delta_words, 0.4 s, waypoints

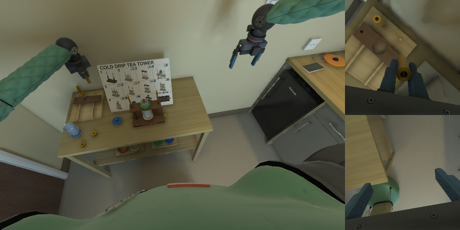R 350 467 607, 0 100 0, 98 0 19, 110. L -530 607 680, -13 98 16, 79 0 62, 19. Base. Camera 806, 0 84 55, 100 0 0

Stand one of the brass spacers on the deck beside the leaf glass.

R right 0 L right 113 up 38 near 86 cw 12 close 19 B500500500
